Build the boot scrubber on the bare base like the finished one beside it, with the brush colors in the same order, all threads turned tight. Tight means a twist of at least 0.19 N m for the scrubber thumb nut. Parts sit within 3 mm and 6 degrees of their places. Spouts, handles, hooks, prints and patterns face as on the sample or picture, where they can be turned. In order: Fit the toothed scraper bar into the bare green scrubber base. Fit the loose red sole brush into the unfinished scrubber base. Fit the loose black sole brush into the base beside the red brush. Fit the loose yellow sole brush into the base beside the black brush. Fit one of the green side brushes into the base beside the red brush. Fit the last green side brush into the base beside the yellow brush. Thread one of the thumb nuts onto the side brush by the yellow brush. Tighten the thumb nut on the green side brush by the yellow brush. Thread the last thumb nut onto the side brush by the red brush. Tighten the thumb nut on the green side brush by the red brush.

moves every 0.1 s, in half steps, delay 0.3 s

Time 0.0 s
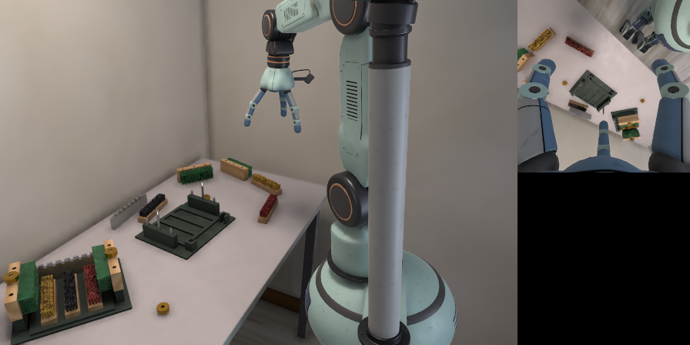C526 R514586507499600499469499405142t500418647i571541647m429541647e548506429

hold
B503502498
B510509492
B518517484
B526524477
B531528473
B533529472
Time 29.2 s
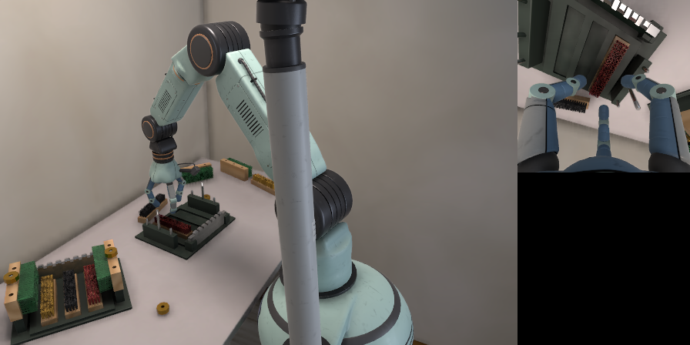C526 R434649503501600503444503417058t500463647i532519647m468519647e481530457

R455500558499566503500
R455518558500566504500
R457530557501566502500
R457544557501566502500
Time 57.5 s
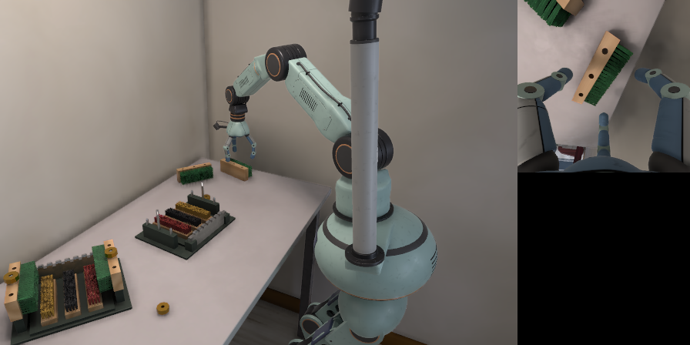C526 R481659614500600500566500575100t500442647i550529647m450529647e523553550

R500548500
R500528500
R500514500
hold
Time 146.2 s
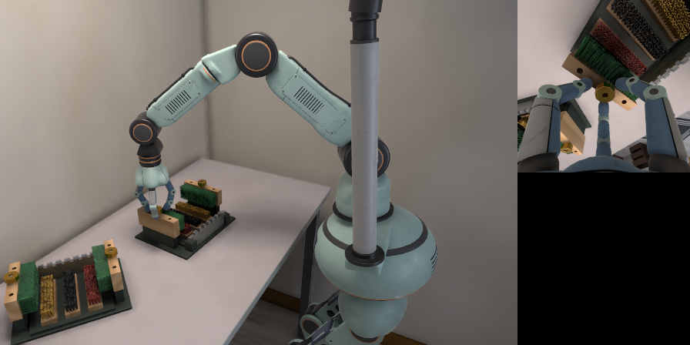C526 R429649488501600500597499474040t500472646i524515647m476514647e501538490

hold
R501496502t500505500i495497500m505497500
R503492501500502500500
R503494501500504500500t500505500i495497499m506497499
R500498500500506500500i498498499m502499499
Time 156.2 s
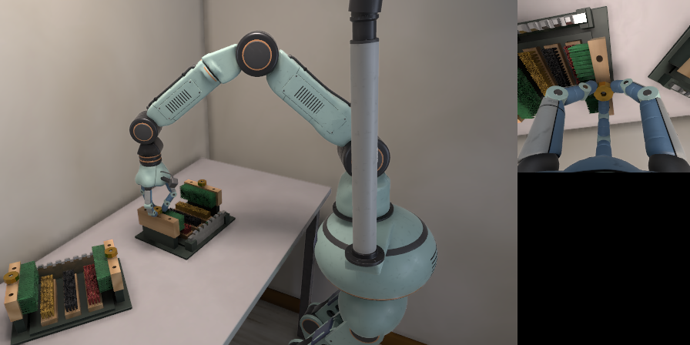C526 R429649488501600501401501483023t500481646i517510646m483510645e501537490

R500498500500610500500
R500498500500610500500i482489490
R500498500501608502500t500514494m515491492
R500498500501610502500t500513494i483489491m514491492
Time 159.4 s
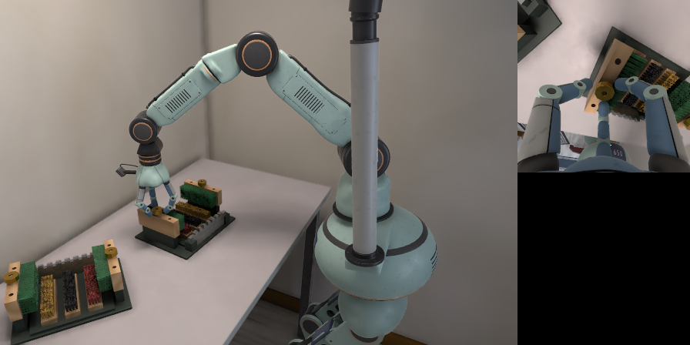C526 R429649488501600500548499588039t500473646i524514646m476514646e501537490

R500500500497392499500
R500500500497390499500
R498500501500390500500
R500500500500390500500
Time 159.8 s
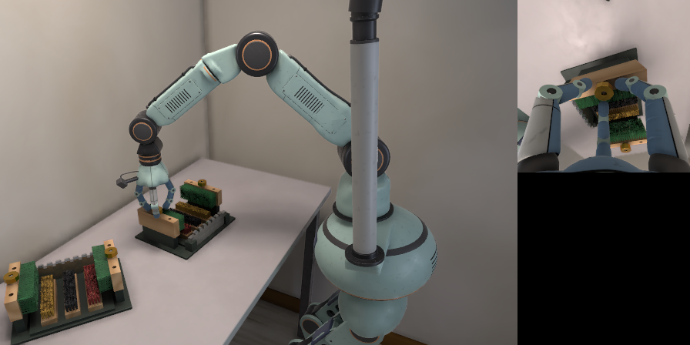C526 R429648488501600501468500595040t500472647i524514646m476514646e501537490

R500500500499390498500
R500500500499390498500
R500500500500390500500
R500500500500390500500
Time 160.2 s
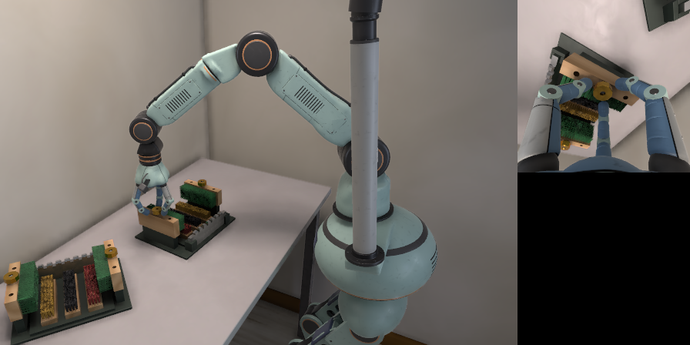C526 R429649488500600500408500540040t500472647i524514646m476514646e501537490

R500500500499390498500
R500500500499390498500
R500500500500390500500
R500500500500392500500
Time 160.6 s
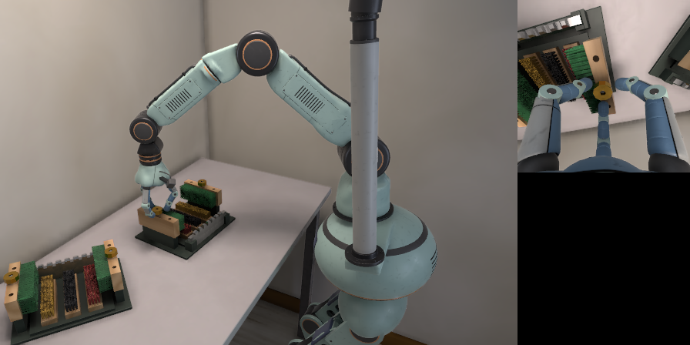C526 R429648488500600500408500460040t500472647i524514646m476514646e501537490

R500500500501392497500
R500500500501390497500
R500500500500388500500
R500500500498390501500
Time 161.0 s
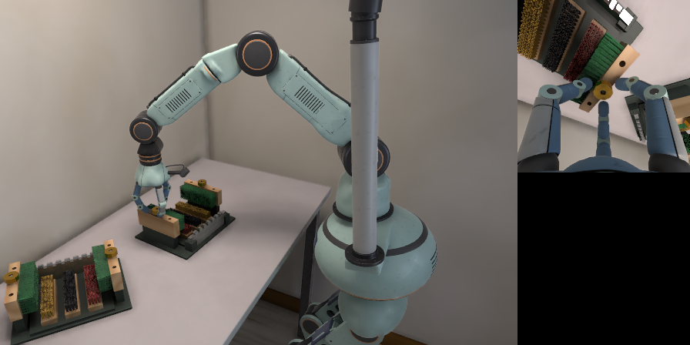C526 R429648488500600500468500405040t500472647i524514646m476514646e501537490

R500500500499392498500
R500500500499390498500
R500500500500392500500
R500500500500398500500
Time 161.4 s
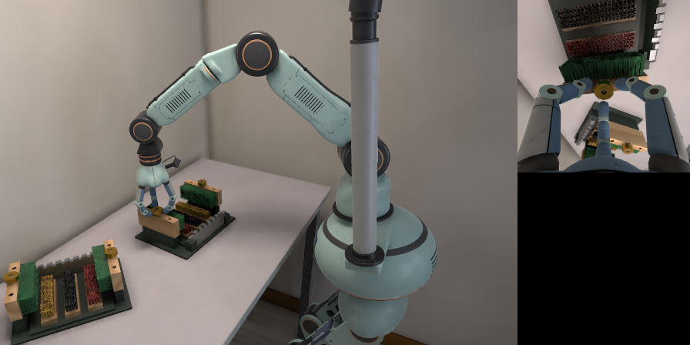C526 R429649488500600500548500412040t500472647i524514646m476514646e501537490

R500500500500436500500
R500500500500476500500
hold
hold
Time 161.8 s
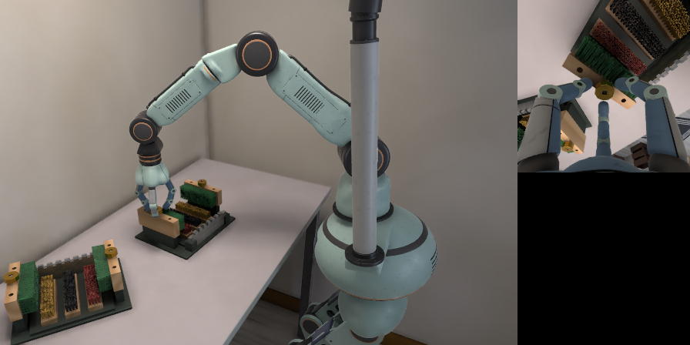C526 R429649488501600500597500474040t500472647i524514646m476514646e501537490

hold
hold
hold
R500502500
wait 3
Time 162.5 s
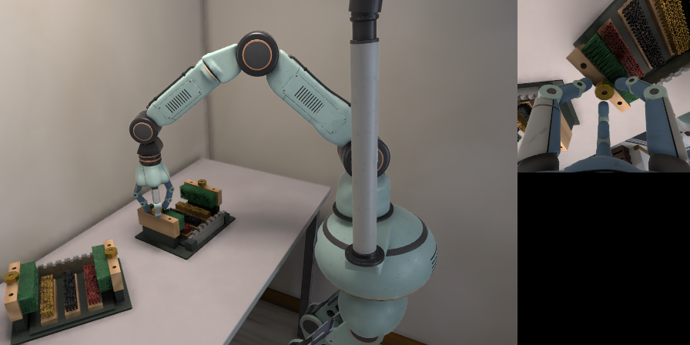C526 R429649488500600500599500484040t500472647i524514646m476514646e501537490

R501500502500502500500t500506500i497498501m503498501
R501502502
R500502500500504500500t500506500i496498500m504498500
R500500500500506500500t500504500i495497500m505498500
R500500500500508500500t500504498i494497498m505497498
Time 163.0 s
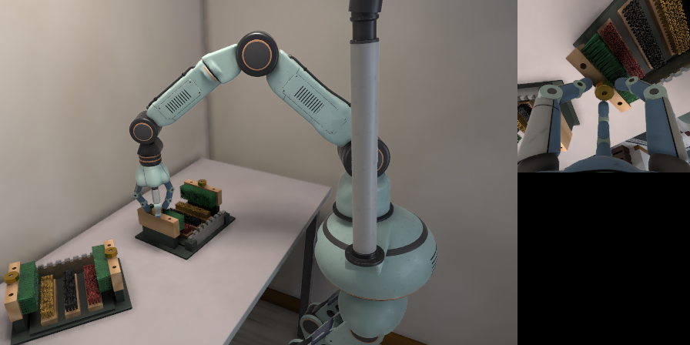C526 R429649488500600500599500484038t500473647i524514646m476513646e501537490

R500500500500518500500t500511495i486492493m514492493
R500500500500554500500t500514493i484491491m515491491
R500498500500590500500t500514493i483490490m516491491
R500498500501606502500t500516492i480489488m518489489
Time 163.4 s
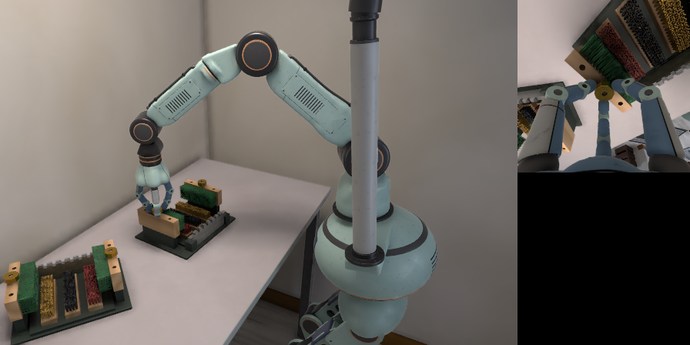C526 R429649488500600500597500478026t500479647i518511646m482510646e501537490

R502498499501610502500t500518491i478488487m520488488
R502498499501608502500t500519491i477487486m522487487
R500498500500608500500t500520490i476488485m522487486
R499498498500610500500t500519490
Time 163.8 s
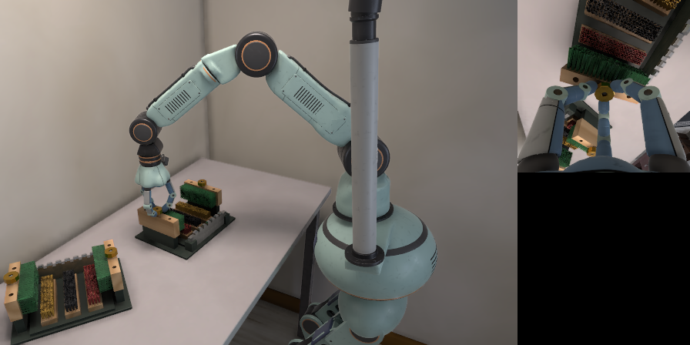C526 R429649488501600500570500429023t500481646i518510645m483510645e501538490

R499498498501612502500i477489486m521487487
R499498498501610502500
R499498498501610502500t500518491i477489487m520487488
R499498498501610502500
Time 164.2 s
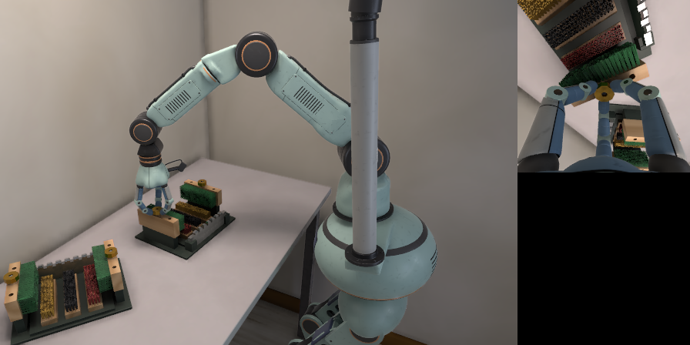C526 R429649489501600500495500400023t500481646i518509645m484510645e501538490

R499498498499612503500
R497498499499610503500
R497498499501610502500i479490488m520488488
R497498499501612502500
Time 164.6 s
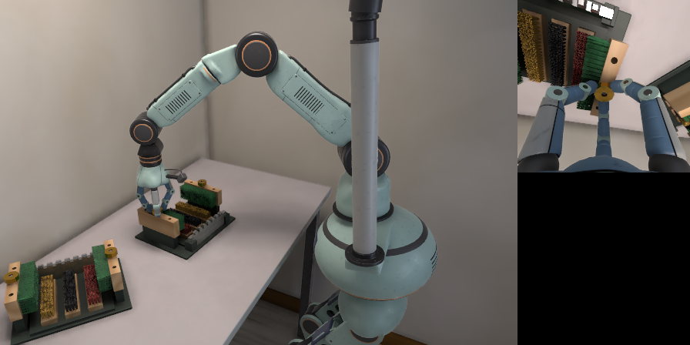C526 R429649488501600501423501436023t500481646i517509645m483509645e501538490

R497498499501610502500t500517491i480490488
R498498501501612502500m520489488
R498498501501610502500
R498498501501610502500
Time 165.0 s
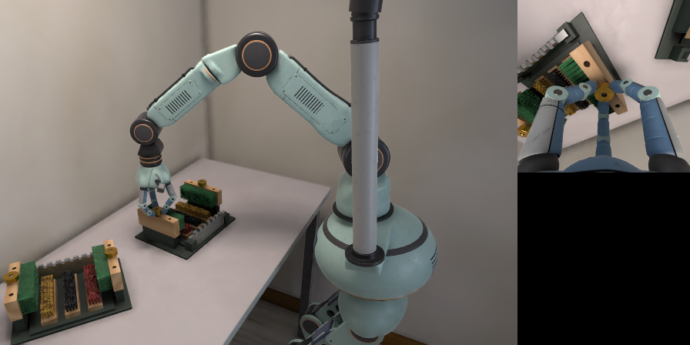C526 R429649488501600500401501513023t500481646i517509645m483509645e501537490

R498498501501610502500
R498498501501608502500
R498498501501610502500t500518491i479489487m521487487
R498498501501612502500
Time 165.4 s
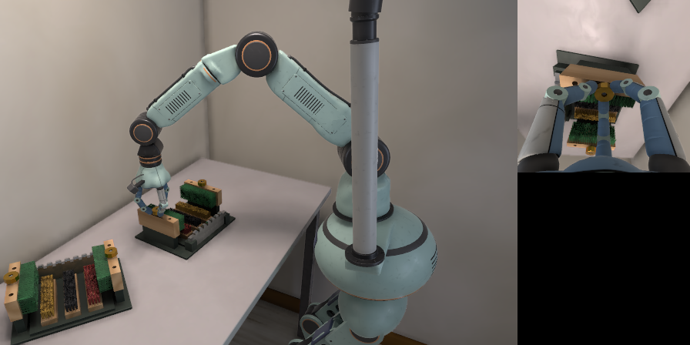C526 R429649488501600501444500583023t500481646i517509645m483510645e501538490

R499498503501610502500
R501498502501610502500
R501498502501610502500
R500498500501610502500
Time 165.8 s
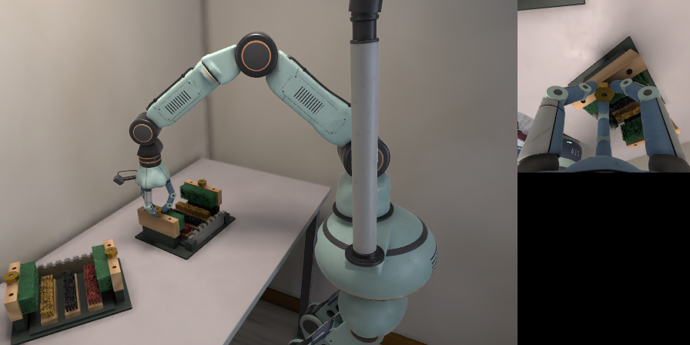C526 R429650488501600500523499597023t500481646i517509645m483510645e501538490

R500498500500604500500
R500498500500562500500i479490488m520488488
R500498500500524500500
Rt500515493i482491490m517489490
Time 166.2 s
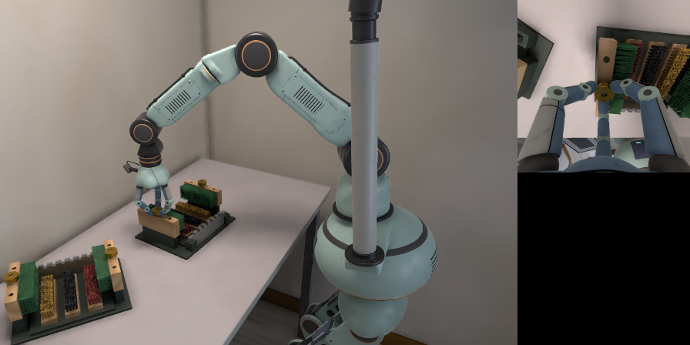C526 R429650488500600500587500549023t500481646i517509645m483510645e501538490

Rt500511495i486493493m513491493
hold
hold
hold
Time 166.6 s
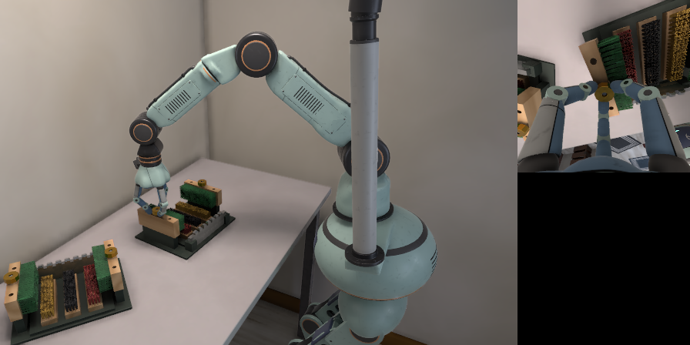C526 R429650488501600500598499522023t500481646i517510646m483510645e501538490

R502496499
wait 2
R500496500500498500500t500510496i488494495m511493495
R500496500500494500500t500503499i496498499m504498499
R502498499500488500500t500499500i501500500m499500500
R502498499500476500500t500497500i503501500m498501500
R500498500500442500500t500495499i504502499m496503499
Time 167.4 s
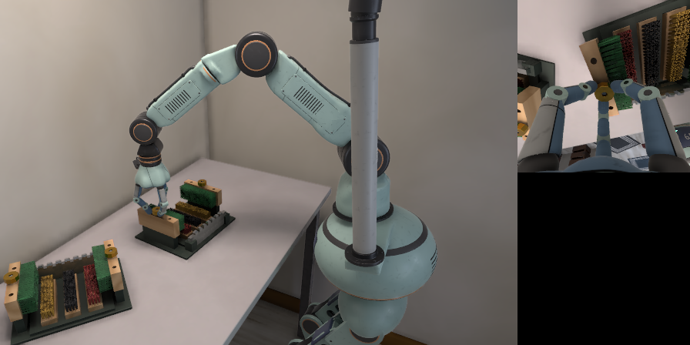C526 R429649488501600500597499523024t500480646i517510646m482510646e501538490

R500500500500408500500t500494500i505503500m495504500
R500500500499394498500
R500500500499392498500
R500500500500388500500
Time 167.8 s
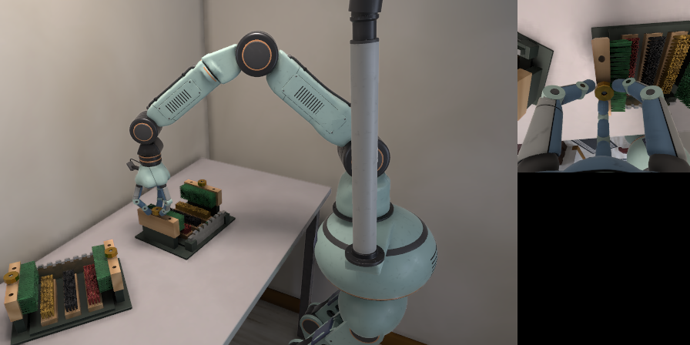C526 R429649488500600500584500554032t500476646i521512646m479511646e501537490

R501500502500390500500
R500500500499392498500
R500500500499392498500
R500500500499390498500
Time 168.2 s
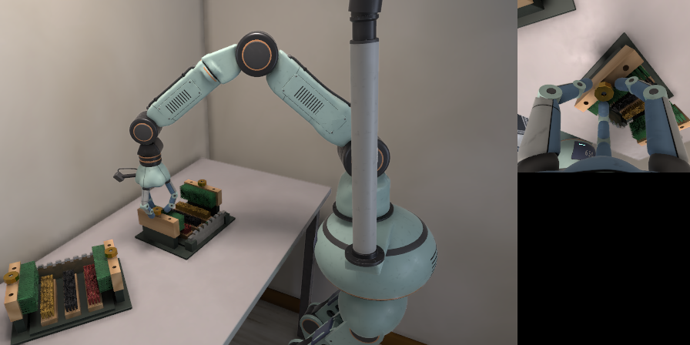C526 R429649488500600500518500598039t500472646i524514646m476514646e501537490

R500500500499390498500
R500500500500390500500
R500500500500392500500
R500500500499390498500
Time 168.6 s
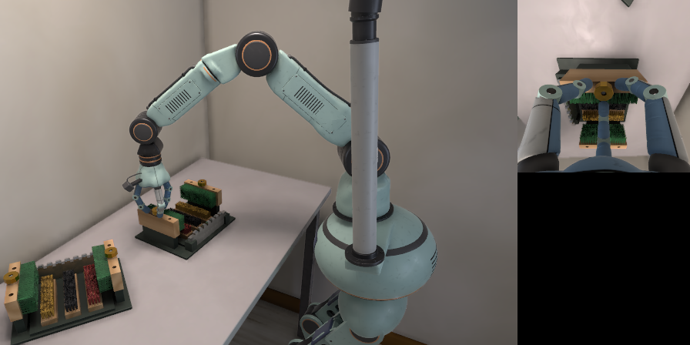C526 R429649488501600500440500580039t500472646i524514646m476514646e501537490

R500500500499392498500
R500500500499392498500
R500500500499392498500
R500500500500390500500
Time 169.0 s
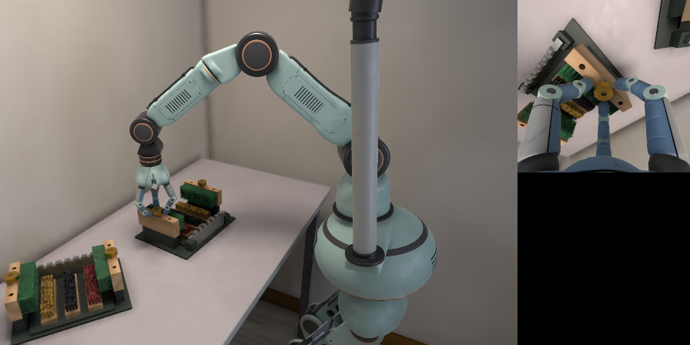C526 R429649488501600500400501499039t500472646i524514646m476514646e501537490

R500500500500390500500
R500500500499390498500
R500500500499390498500
R500500500500392500500
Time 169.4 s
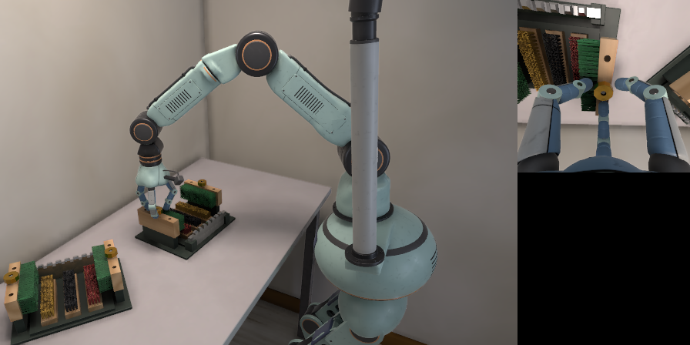C526 R429649488500600500425500434039t500472646i524514646m476514646e501537490

R500500500500390500500
R500500500499388498500
R500500500499390498500
R500500500500390500500
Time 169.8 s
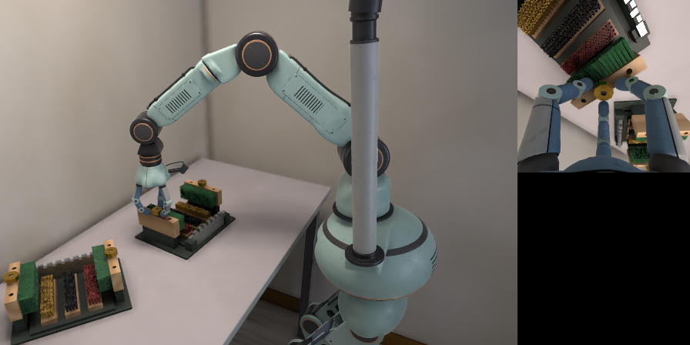C526 R429649488500600500498500400039t500472646i524514646m476514646e501537490

R500500500500390500500
R500500500500390500500
R500500500500398500500
R500500500500436500500
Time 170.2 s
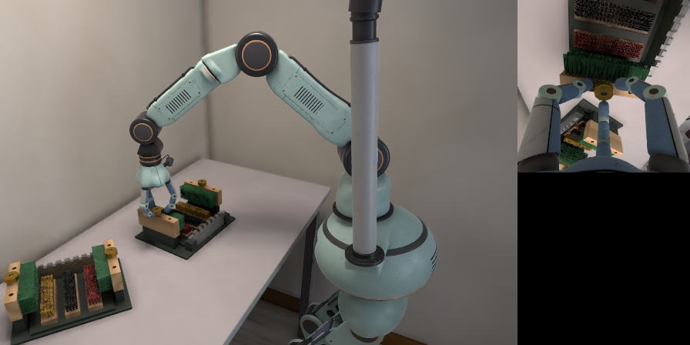C526 R429649488501600500579500439039t500472646i524514646m476514646e501537490

R500500500500476500500
hold
hold
hold
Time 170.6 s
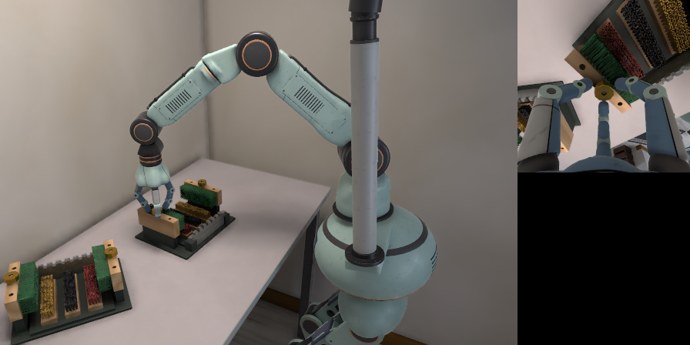C526 R429649488500600500599500483039t500472646i524514646m476514646e501537490

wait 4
Rt500510500i491495500m509495500
R500500500500502500500t500508498i490494497m509495497
R500500500500504500500t500503500i497498500m502499500
R500500500500506500500t500503499i496498498m504498499
R498500501500508500500t500516493i480489489m520489490
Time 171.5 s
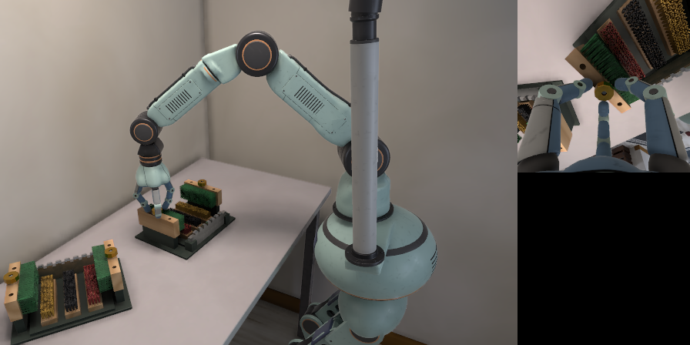C526 R429649488500600500599500484035t500475647i522513647m478513646e501537490

R498500501500518500500t500527485i467481476m532481477
R500500500500552500500t500526484i467481474m532481475
R500498500500588500500t500527483i466480472m533479473
R500498500500602500500t500530481i464478469m535478470
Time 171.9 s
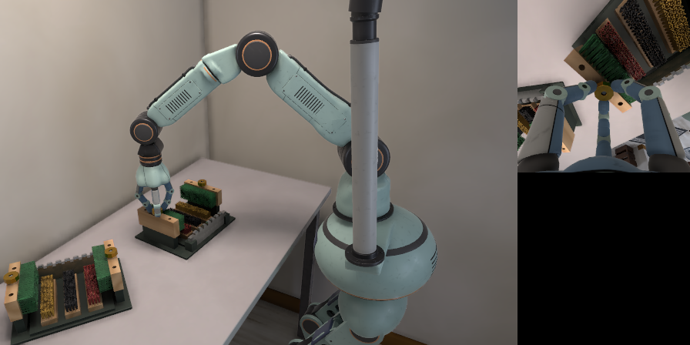C526 R429649488500600500597500478023t500481645i517510646m483511645e501537490

R500498500501606502500
R500498500501606502500t500529481
R500498500500608500500
R500498500500606500500
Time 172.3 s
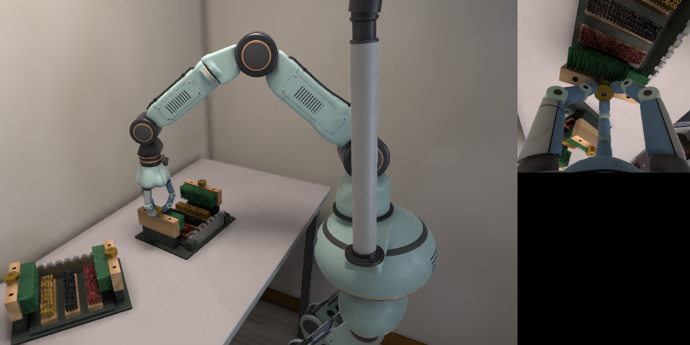C526 R429649488501600500565499424022t500482645i516510645m484511645e501537490

R500498500501608502500
R500498500501606502500
R500498500500608500500
R500498500500608500500
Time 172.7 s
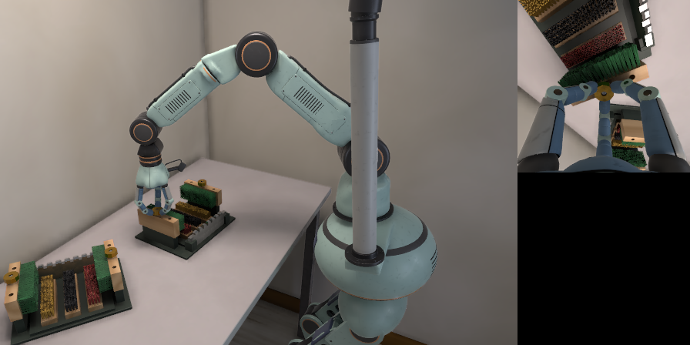C526 R429649488501600500498500400022t500482645i516510645m484511645e501538490

R500498500501604502500m534477470
R499498498501604502500
R499498498501606502500
R500498500500608500500
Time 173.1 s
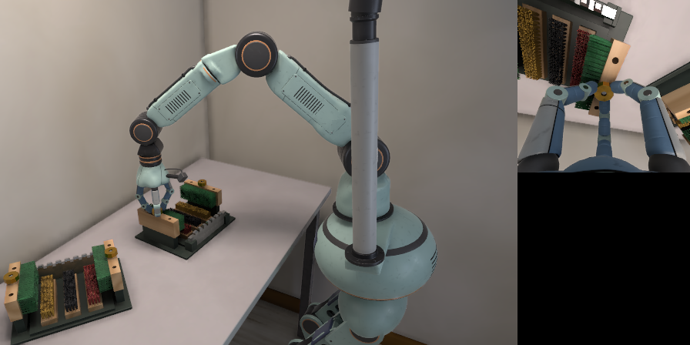C526 R429650488501600500427501432022t500482645i516510645m484511645e501538490

R500498500500606500500
R500498500501604502500
R500498500501606502500
R500498500501608502500
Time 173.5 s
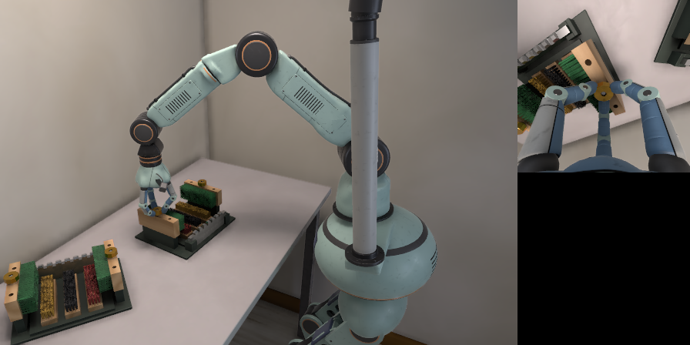C526 R429650488501600500400501506022t500481645i516510645m484510645e501538490

R500498500501608502500
R499498498501608502500
R497498499500608500500
R498498501500606500500
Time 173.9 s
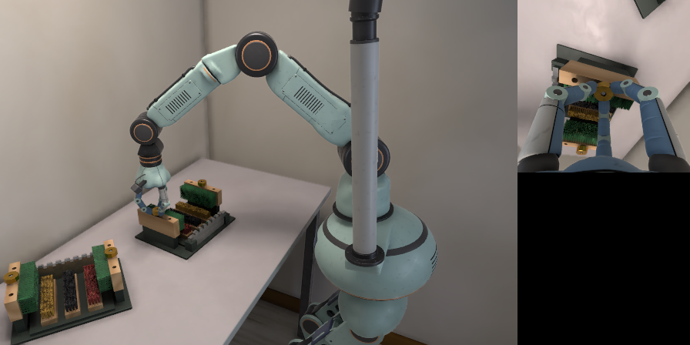C526 R429650488501600500434500575022t500481645i516510645m484510645e501538490

R498498501501608502500
R498498501503606501500t500530481i465479470m533476470
R497498499503602501500
R497498499501564502500
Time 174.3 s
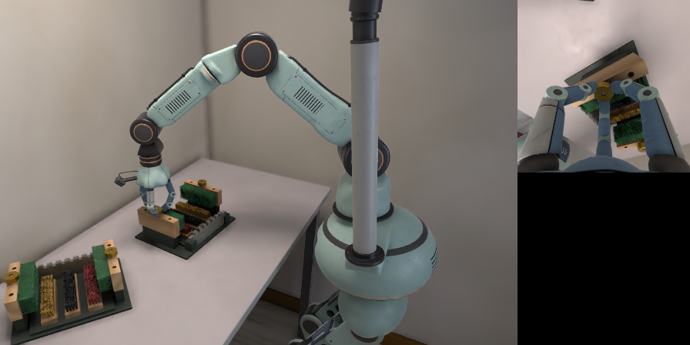C526 R429650488501600500518500598022t500481645i516509645m484511645e501538490

R497498502500522500500i460483469m530474471
R496498505500506500500
Ri458486469m528473472
hold
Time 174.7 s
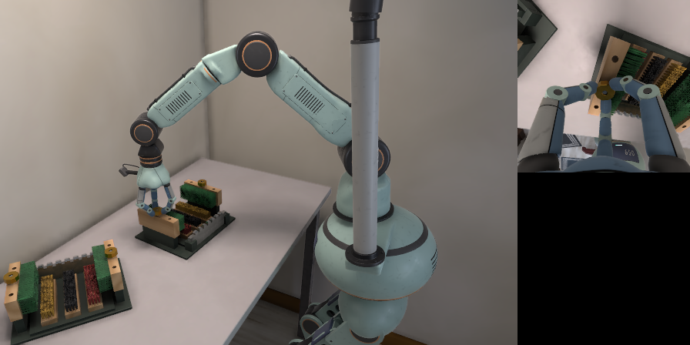C526 R430650488501600500568499573022t500482645i521506645m487512644e501537490

R495498503500506500500
R495498503500532500500t501530481i458487469m527472472
R496498505500562500500
R496498505501576502500
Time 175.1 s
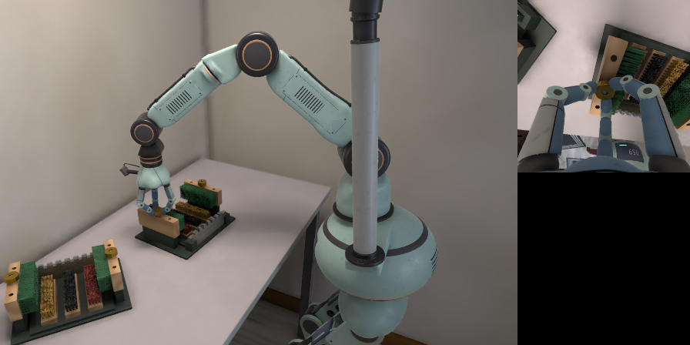C526 R430650488501600500570499572022t500482645i521506645m488512644e501537490

R496498505501574502500t501530481i457488469m526470472
R497498506500548500500t501529481i455490468m524469472
Rt501530481i454492468m521467473
Rt501530481i454493468m521465473
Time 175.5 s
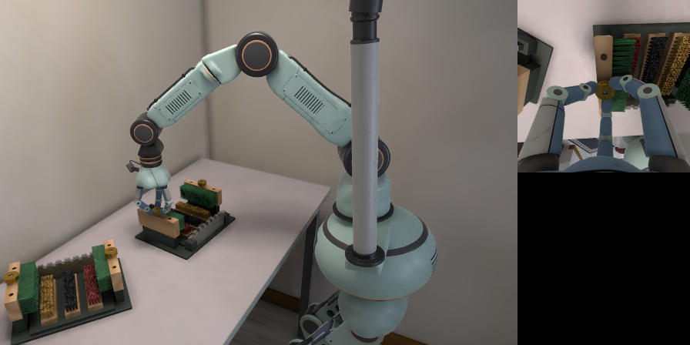C526 R429650487500600500593500536022t500482645i522504645m490513644e501537490

Rt501529481i455495469m522464471
Rt501523487i462494476m520470478
Rt500508496i487497495m508491495
Rt500499500i501500500m500501500
